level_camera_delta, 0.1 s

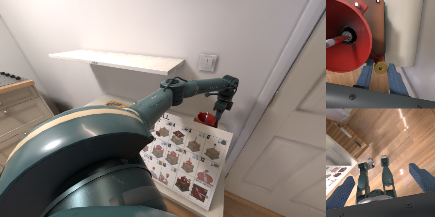R 382 138 -12, 0 100 0, 54 0 -84, 110. L 307 419 520, 1 100 1, 65 -1 76, 29. Base. Head 57 34. Camera 556, 0 56 83, 100 0 0

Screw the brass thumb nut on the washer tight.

L500500500500451500500 B500500500
